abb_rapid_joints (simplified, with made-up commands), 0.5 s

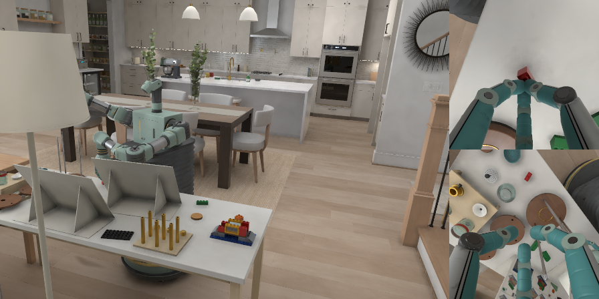R joints 128 47 -109 69 -121 137 28, 522 -400 332, 0 0 -100, -52 85 0, 18, tips 0 -17 147, 15 9 147, -14 9 147. L joints 78 3 -82 103 -144 124 132, 394 -73 51, 0 0 -100, 22 98 0, 0, tips 0 8 147, 5 -3 147, -6 -4 147. Torso joints 206. Base. Camera 1607 1503 833, -81 -51 -29, -54 84 5
T_ROB_R: MoveAbsJ [127.7,47.0,-109.4,68.6,-121.2,136.5,27.7], v10, fine, tool0;
T_ROB_R: g_MoveTo 18.4;
T_ROB_R: Set_thumb [0.0,-17.4,146.6];
T_ROB_R: Set_index [15.0,8.7,146.6];
T_ROB_R: Set_middle [-14.5,8.7,146.6];
T_ROB_L: MoveAbsJ [77.8,2.8,-82.1,102.6,-143.7,123.8,132.2], v10, fine, tool0;
T_ROB_L: g_MoveTo 0.0;
T_ROB_L: Set_thumb [0.0,7.7,147.1];
T_ROB_L: Set_index [5.0,-3.4,147.4];
T_ROB_L: Set_middle [-6.4,-3.8,147.4];
Set_torso [206.4];
Set_base [0.0,0.0,0.0];

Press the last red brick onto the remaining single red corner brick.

T_ROB_R: MoveAbsJ [111.5,61.9,-101.9,89.5,-121.4,120.3,46.8], v300, fine, tool0;
T_ROB_R: g_MoveTo 18.6;
T_ROB_R: Set_thumb [0.0,-17.9,146.6];
T_ROB_R: Set_index [15.1,8.7,146.6];
T_ROB_R: Set_middle [-15.2,8.0,146.6];
T_ROB_L: MoveAbsJ [83.7,2.4,-78.8,103.0,-139.3,127.6,131.2], v150, fine, tool0;
T_ROB_L: g_MoveTo 0.5;
T_ROB_L: Set_thumb [0.0,-3.2,141.5];
T_ROB_L: Set_index [-8.3,5.4,138.6];
T_ROB_L: Set_middle [7.1,4.0,139.0];
Set_base [0.0,-0.1,0.0];
